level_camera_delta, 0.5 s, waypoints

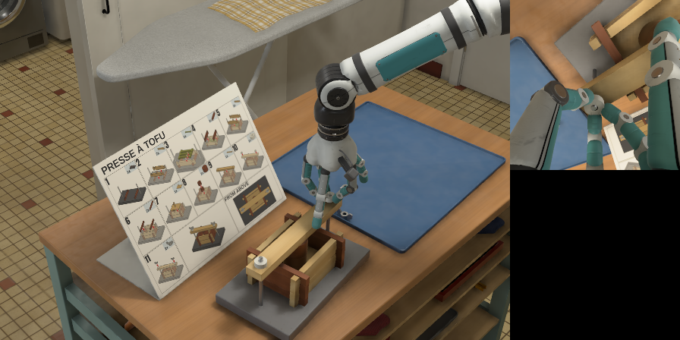R 146 934 1207, 1 100 0, -80 0 60, 17, tips 0 -16 145, 95 -31 143, 9 13 145, -11 14 145, -89 -29 145. Base. Camera 1086, 0 59 81, 100 1 0

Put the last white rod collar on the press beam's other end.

R500506499500500500485t500514491i503499498m492490493r509489492l500500500 B500500500
